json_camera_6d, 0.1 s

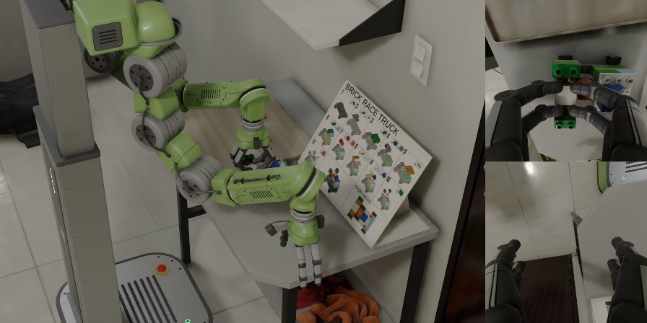R 141 245 1881, 0 79 61, -28 -59 76, 126, tips 18 -74 147, 18 74 147, -18 74 147, -18 -74 147. L 29 21 2197, 1 80 61, 97 -16 20, 8, tips 18 12 130, 18 -12 130, -18 -11 130, -18 12 130. Base. Camera 1439, 0 -79 -61
{"right": {"position": [0.141, 0.245, 1.881], "rotation": [-0.960, 0.169, -0.223, -0.280, -0.586, 0.761], "gripper": 0.126, "thumb": [0.018, -0.074, 0.147], "index": [0.018, 0.074, 0.147], "middle": [-0.018, 0.074, 0.147], "ring": [-0.018, -0.074, 0.147]}, "left": {"position": [0.029, 0.021, 2.197], "rotation": [-0.254, -0.584, 0.771, 0.967, -0.159, 0.198], "gripper": 0.008, "thumb": [0.018, 0.012, 0.130], "index": [0.018, -0.012, 0.130], "middle": [-0.018, -0.011, 0.130], "ring": [-0.018, 0.012, 0.130]}, "base": [0.000, 0.000, 0.000]}

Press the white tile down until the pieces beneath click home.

{"right": {"position": [0.141, 0.245, 1.881], "rotation": [-0.960, 0.168, -0.224, -0.280, -0.586, 0.761], "gripper": 0.126, "thumb": [0.018, -0.074, 0.147], "index": [0.018, 0.074, 0.147], "middle": [-0.018, 0.074, 0.147], "ring": [-0.018, -0.074, 0.147]}, "left": {"position": [0.027, 0.028, 2.204], "rotation": [-0.257, -0.586, 0.769, 0.966, -0.158, 0.202], "gripper": 0.008, "thumb": [0.018, 0.013, 0.131], "index": [0.018, -0.013, 0.130], "middle": [-0.018, -0.011, 0.131], "ring": [-0.018, 0.013, 0.130]}, "base": [0.000, 0.000, 0.000]}
